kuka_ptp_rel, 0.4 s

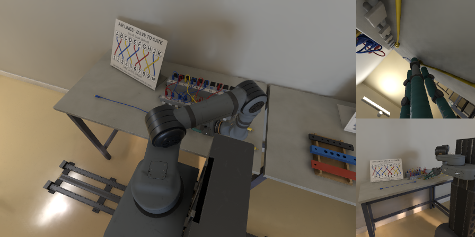R joints 78 62 79 101 27 80 -112, 114 -407 25, 91 -16 -38, -37 7 -93, 26. Torso joints 833. Base. Camera -36 100 796, 19 -54 -82, -95 -32 0

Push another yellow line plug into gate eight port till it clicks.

PTP_REL {A1 0.08, A2 -0.21, A3 0.82, A4 -0.73, A5 0.19, A6 -0.11, A7 -0.02}
